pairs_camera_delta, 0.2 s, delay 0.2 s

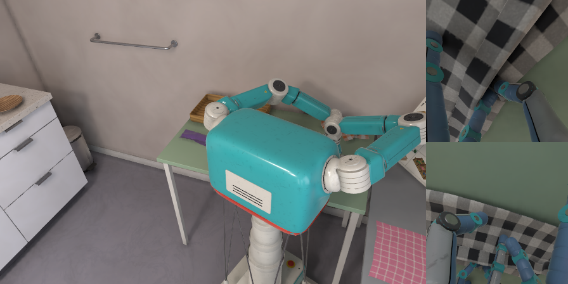R 518 99 1456, 10 78 62, -68 -40 61, 33, tips 0 -23 123, 95 0 110, 0 23 123, -94 0 111. L 555 63 1578, 9 78 62, -85 -27 46, 0, tips 0 5 123, 78 0 121, 0 -8 123, -76 0 122. Base. Camera 1095, -9 -78 -62

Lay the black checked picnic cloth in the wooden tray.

R: position x=-10 y=+1 z=+7 rotation rx=+0.3 ry=-0.6 rz=-0.1 grip=+1 thumb thumb_x=+0 thumb_y=+0 thumb_z=+0 index index_x=+2 index_y=+0 index_z=-2 middle middle_x=+0 middle_y=+0 middle_z=+0 ring ring_x=-2 ring_y=+0 ring_z=-2 | L: position x=+0 y=+3 z=+2 rotation rx=+0.0 ry=-0.1 rz=+0.1 thumb thumb_x=+0 thumb_y=-31 thumb_z=-29 index index_x=+0 index_y=+0 index_z=+0 middle middle_x=+0 middle_y=+40 middle_z=-45 | base forward=+0 left=+0 turn_left=+0.0
